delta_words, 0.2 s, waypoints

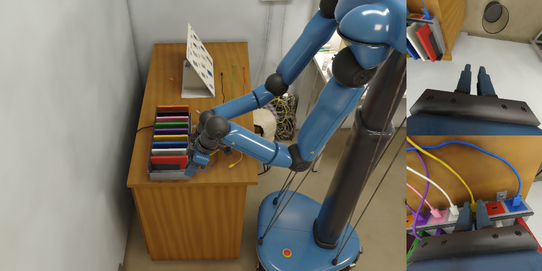R -54 1126 1078, -27 96 0, 2 0 -100, 15. L -61 890 781, -42 91 2, -5 0 -100, 18. Base. Camera 1915, -1 68 73, 100 1 0

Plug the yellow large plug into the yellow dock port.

R right 3 up 1 near 1 tipaway 0 open 12 L right 1 up 1 tipaway 0 B500500500
